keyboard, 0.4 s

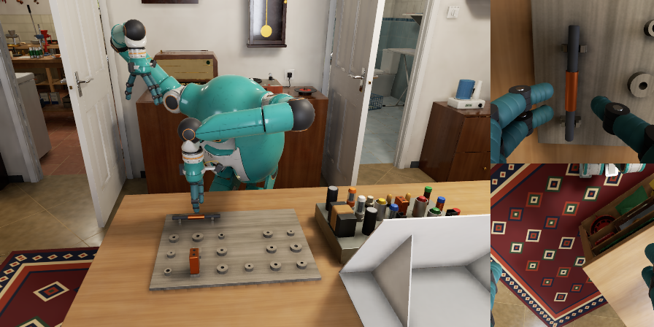R -380 295 1233, 0 100 0, 89 0 -46, 126, tips 0 -75 146, 12 74 147, -12 74 147. L -147 534 878, 1 100 1, 8 0 -100, 34, tips 0 26 146, 12 -25 146, -12 -25 146. Base. Camera 610, 0 41 91, 100 0 0

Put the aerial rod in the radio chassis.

L> a4 f6 w1 q1 x1
